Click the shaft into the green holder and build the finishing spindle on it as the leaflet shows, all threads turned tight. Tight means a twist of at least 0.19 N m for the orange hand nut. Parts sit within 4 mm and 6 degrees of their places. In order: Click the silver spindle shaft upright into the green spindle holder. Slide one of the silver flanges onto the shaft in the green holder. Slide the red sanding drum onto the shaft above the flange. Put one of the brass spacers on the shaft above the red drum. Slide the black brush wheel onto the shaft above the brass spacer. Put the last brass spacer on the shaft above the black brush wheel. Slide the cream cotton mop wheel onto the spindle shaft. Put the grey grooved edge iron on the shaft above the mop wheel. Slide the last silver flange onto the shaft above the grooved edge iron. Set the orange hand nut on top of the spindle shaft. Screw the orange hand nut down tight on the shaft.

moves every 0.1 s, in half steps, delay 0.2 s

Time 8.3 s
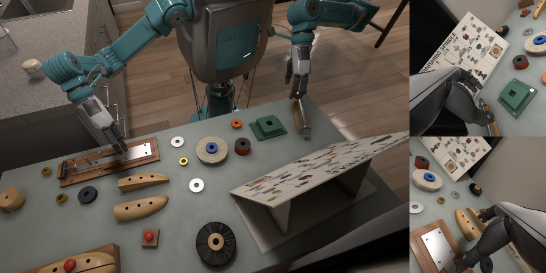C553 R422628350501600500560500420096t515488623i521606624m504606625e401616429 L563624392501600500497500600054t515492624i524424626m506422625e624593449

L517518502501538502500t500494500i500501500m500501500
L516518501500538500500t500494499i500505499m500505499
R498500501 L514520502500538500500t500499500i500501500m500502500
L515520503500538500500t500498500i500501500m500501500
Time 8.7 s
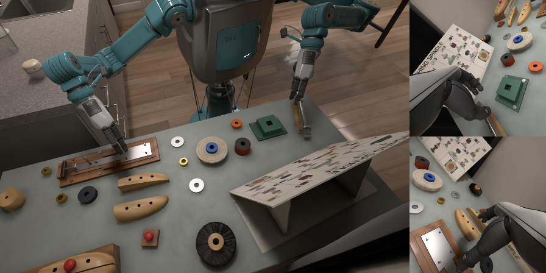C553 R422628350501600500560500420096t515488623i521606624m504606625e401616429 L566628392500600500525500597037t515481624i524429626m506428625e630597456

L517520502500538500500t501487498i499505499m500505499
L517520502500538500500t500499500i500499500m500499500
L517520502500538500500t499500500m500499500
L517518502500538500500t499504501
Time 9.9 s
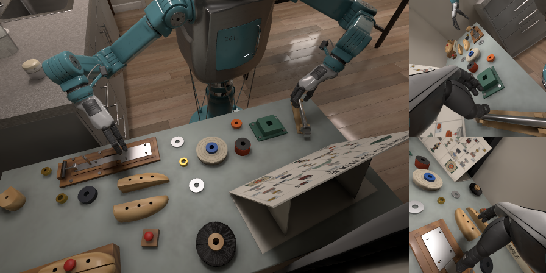C553 R422628351501600500560500420096t515488623i521606624m504606625e401617429 L576640394500600500589500545031t515477624i524430625m506430625e634602463

L516520501500538500500
L516520501502538499500
L515518503502538499500
L515518503500538500500e485494481
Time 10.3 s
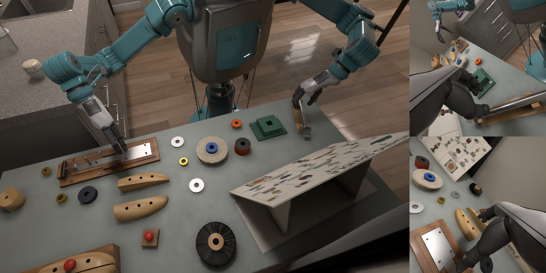C553 R422628351500600500560500420096t515488623i521606624m504606625e401617429 L580644394500600499598500518031t515477624i524430625m506430625e631604461

L513516500500530500500
L510510500499522498500
hold
L501502502500504500500
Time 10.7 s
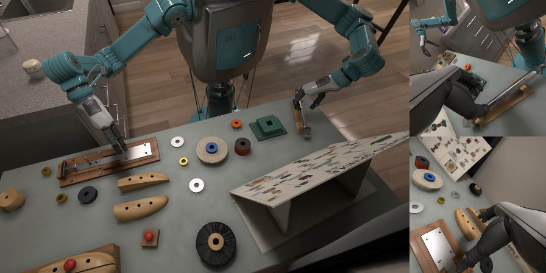C553 R422628351500600500560500420096t515488623i521606624m504606625e401616429 L582648394500600500600500494031t515477624i524430625m506430625e628603457

hold
hold
L502512499
L502524499
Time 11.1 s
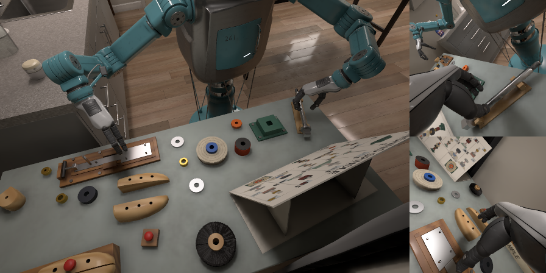C553 R422628351500600500560500420096t515488623i521606624m504606625e401616429 L583648395500600500600500490031t515477624i524430625m506430625e627604456

L500536500502500499500
L500540500t500496500i500503500m500502500
L500538500t500495500i500505500m500504500
L500528500499498498500i500504500
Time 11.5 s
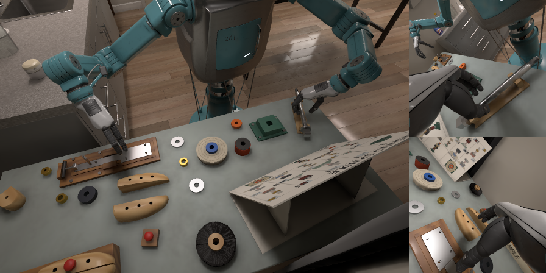C553 R422628351501600500560500420096t515488623i521606624m504606625e401616429 L583654395500600500600500490031t515476624i524430625m506430625e627606456

L500516500t500495499m500502500
Lt500499500m500501500
Lt500496499i500502499m500501499
Lt501492498i500505499m500504499
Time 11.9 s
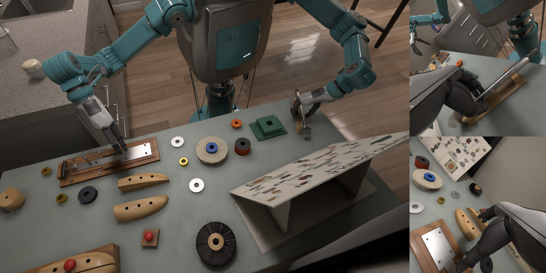C553 R422628351501600500560500420096t515488623i521606624m504606625e401616429 L583659395501600500600499491022t515471624i524434625m506434625e625608456

Lt500497500i500504500m500504500
Lm500503501
Lt499505501i500498500m500503501
Li500498500m500504500
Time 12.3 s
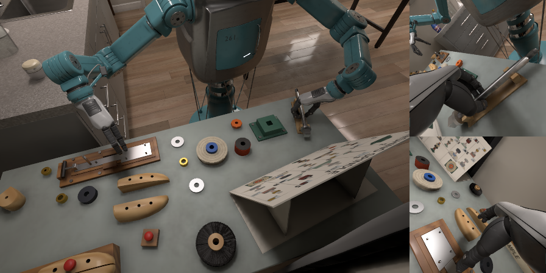C553 R422628351501600500560500420096t515488623i521606624m504606625e401616429 L583659395501600500600499491014t516467623i524438625m506437624e626608456

Lm500505500
Lt500495499i500502500m500501499
Lt501487497i499506499m500503498
Lt502481494i499509497m500506496
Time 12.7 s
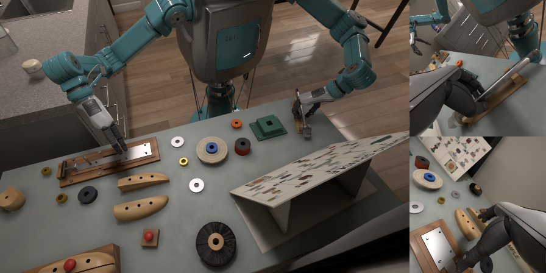C553 R422628351501600500560500420096t515488623i521606624m504606625e401616429 L583659395501600500600499491018t515471624i524436625m506440626e626608456

Li499507498m500507497
Lt501486495i499507498m499509496
hold
hold
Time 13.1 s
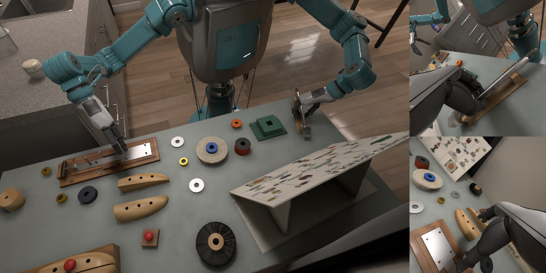C553 R422628351501600500560500420096t515488623i521606624m504606625e401616429 L583659395501600500600499491010t515465623i524440625m507440625e626608456

hold
L500490500
L500480500
L500464500
L500454500
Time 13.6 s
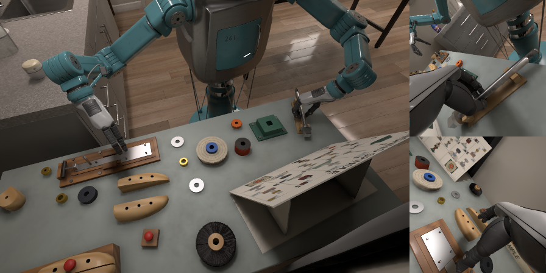C553 R422628351500600500560500420096t515488623i521606624m504606625e401616429 L583658395501600500600499491010t515465623i523440625m506440625e626608456

L500456500
L500470500
L500484500
hold
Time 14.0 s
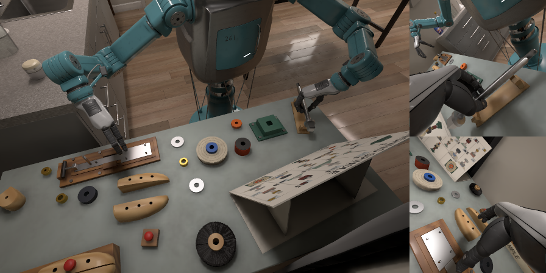C553 R422628351501600500560500420096t515488623i521606624m504606625e401616429 L583650395501600500600499491010t515465623i523440625m506440625e627605456

hold
hold
L496494498504496505500
L495490496507490510500
